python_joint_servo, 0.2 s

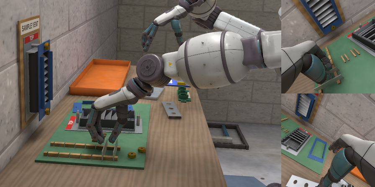R joints 146 34 -79 112 77 -96 75, 700 -17 258, 0 0 -100, 100 0 0, 119, tips 21 -14 152, 30 130 154, 6 130 155. L joints -11 124 36 93 89 -36 36, 869 434 56, 7 -1 -100, -100 3 -7, 12, tips 21 -42 153, 30 -74 155, 5 -74 155. Torso joints 269. Base. Camera 757 1595 512, 2 -96 -26, -100 -3 5
right.servo_j([2.549, 0.602, -1.376, 1.947, 1.341, -1.678, 1.308])
right.gripper.move(0.119)
right.move_thumb(0.021, -0.014, 0.152)
right.move_index(0.030, 0.130, 0.154)
right.move_middle(0.006, 0.130, 0.155)
left.servo_j([-0.198, 2.169, 0.627, 1.619, 1.555, -0.627, 0.626])
left.gripper.move(0.012)
left.move_thumb(0.021, -0.042, 0.153)
left.move_index(0.030, -0.074, 0.155)
left.move_middle(0.005, -0.074, 0.155)
torso.move(0.269)
base.move(0.000, 0.000, 0.000)

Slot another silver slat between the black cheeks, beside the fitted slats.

left.servo_j([-0.209, 2.169, 0.621, 1.621, 1.538, -0.611, 0.641])
left.move_thumb(0.021, -0.041, 0.153)
